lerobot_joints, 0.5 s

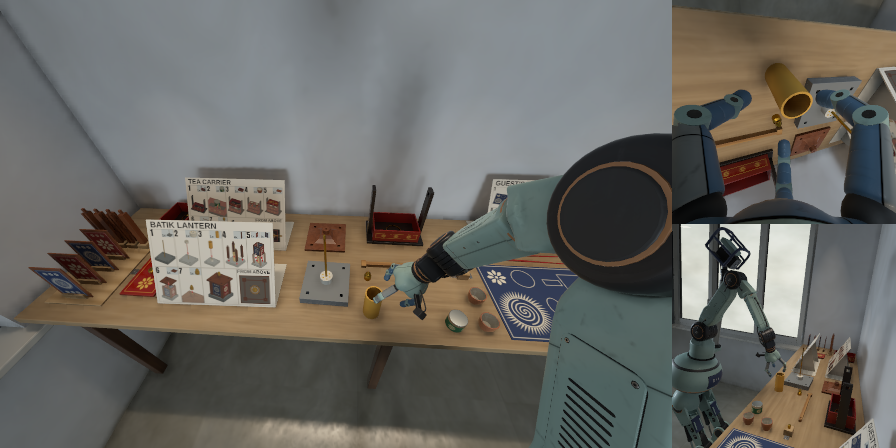R joints 2 20 122 47 30 -107, 439 75 950, 18 35 -92, 40 83 39, 81, tips 0 -49 146, 42 24 147, -42 24 147. Torso joints 291. Base. Head 3 41. Camera 56 214 1551, 75 4 -66, 5 -100 0
{"j1.pos": 2.0, "j2.pos": 19.9, "j3.pos": 121.7, "j4.pos": 46.9, "j5.pos": 29.8, "j6.pos": -106.8, "grip.pos": 57, "thumb_x.pos": 0.0, "thumb_y.pos": -49.2, "thumb_z.pos": 146.5, "index_x.pos": 41.9, "index_y.pos": 24.1, "index_z.pos": 146.6, "middle_x.pos": -42.0, "middle_y.pos": 24.3, "middle_z.pos": 146.7, "t1.pos": 291.0, "forward.pos": 0.0, "left.pos": 0.0, "turn_left.pos": 0.0, "pan.pos": 2.9, "tilt.pos": 41.2}

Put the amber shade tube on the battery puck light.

{"j1.pos": 0.1, "j2.pos": 24.9, "j3.pos": 120.5, "j4.pos": 50.8, "j5.pos": 26.5, "j6.pos": -109.9, "grip.pos": 58, "thumb_x.pos": 0.0, "thumb_y.pos": -49.4, "thumb_z.pos": 147.0, "index_x.pos": 42.2, "index_y.pos": 24.2, "index_z.pos": 146.7, "middle_x.pos": -42.1, "middle_y.pos": 24.9, "middle_z.pos": 147.0, "t1.pos": 291.0, "forward.pos": -0.1, "left.pos": 0.0, "turn_left.pos": 0.0, "pan.pos": 2.9, "tilt.pos": 41.2}
